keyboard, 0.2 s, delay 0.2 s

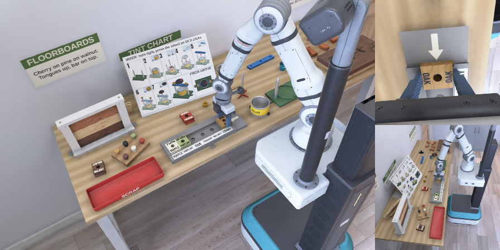R 56 1080 1010, 1 100 0, 49 0 -87, 57. Base. Camera 1119, -8 73 68, 99 10 0

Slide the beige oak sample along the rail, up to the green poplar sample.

> a38 s21 x10
